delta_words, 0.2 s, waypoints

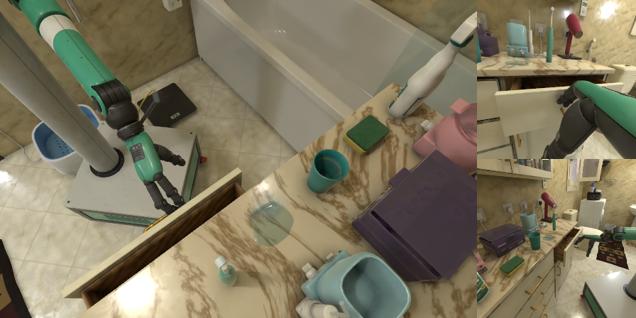R -157 661 277, 48 87 -10, 9 -17 -98, 119, tips 21 -14 152, 29 127 154, 6 130 155. Camera 1416, 0 88 47, 100 0 0

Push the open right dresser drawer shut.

R right 21 up 1 near 26 tipright 1t500500500i501505499m500500500
